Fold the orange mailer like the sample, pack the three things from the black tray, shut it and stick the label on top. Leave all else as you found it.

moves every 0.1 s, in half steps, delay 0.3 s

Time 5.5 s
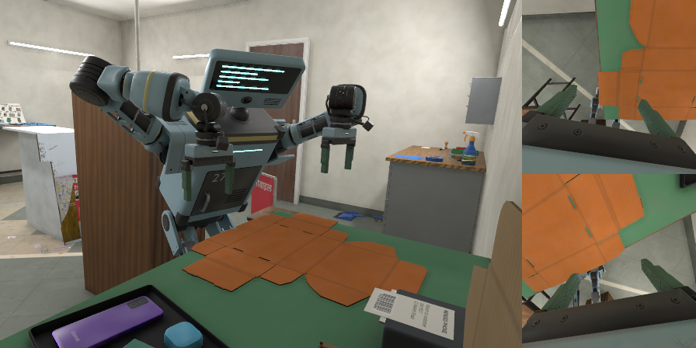C511 R468554450500600500425500433110e393487466 L559544501500600500426500432110e580502573

hold
R500494500 L500494500e504508497
R500478500e499476506 L500478500e507516490
R500460500498500499500e500460509 L499460502498500499500e505512487
R500450500e499452511 L499450502e500500487
R499450502e500452509 L500448500e495490488
R500456500e502454505 L498456499e494484490
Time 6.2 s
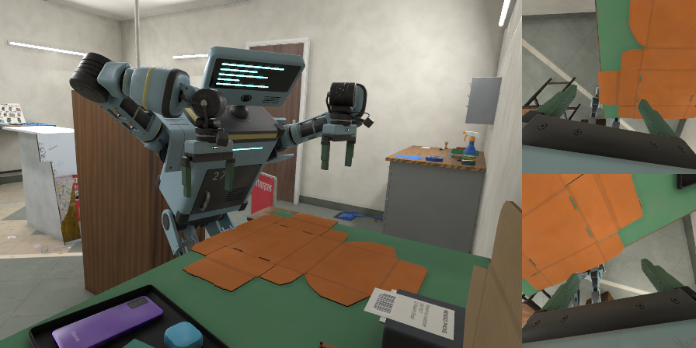C511 R468547450501600499425500433110e393482467 L558537501501600499426500432110e581504572

R501464498e504456505 L500466500e495484493
R501476498e506460501 L501478498502500501500e497490494
R500496500502500501500e506478497 L501496498e498504495
Re504496497
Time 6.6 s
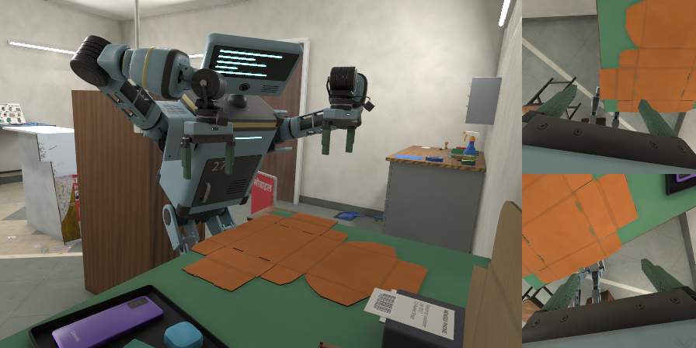C511 R468539450501600499425500433110e393472469 L558528501501600499426500432110e580501570

hold
hold
hold
L500500500
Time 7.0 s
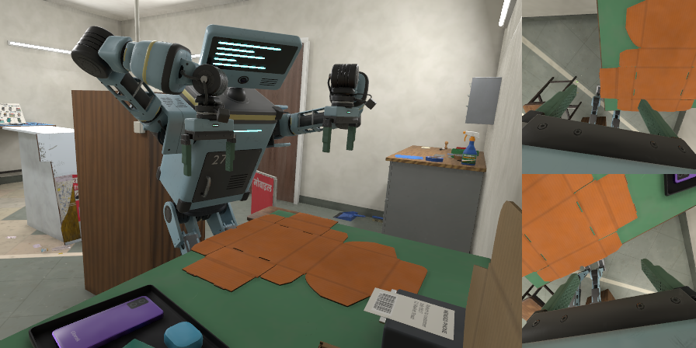C511 R468539450500600500425500433110e394469468 L559529501500600500426500432110e580501569

B500497501
B500493503
R498500499 B500489505
B500485507
